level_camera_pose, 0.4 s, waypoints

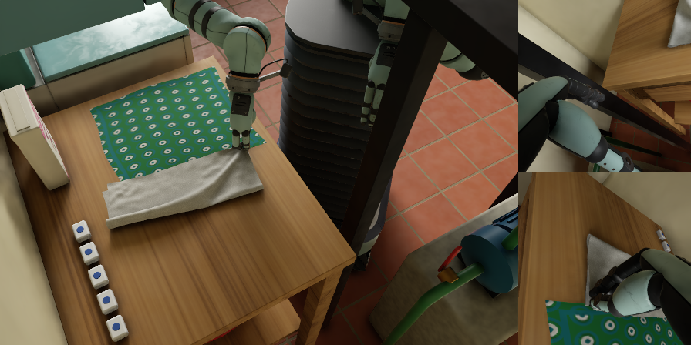R -28 759 591, 0 100 0, -21 0 -98, 0, tips 13 37 104, 19 45 106, 3 42 105. L 207 638 595, 0 100 0, 28 0 96, 81, tips 13 10 103, 18 -89 104, 3 -89 105. Camera 783, 0 83 56, 100 0 0
R493690398500600500479500402000t500500500i500500500m500500500 L552660399500600500528500596081t500500500i500500500m500500500

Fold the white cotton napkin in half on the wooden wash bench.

R493685399500600500479500402017t500488500i500509500m500512500
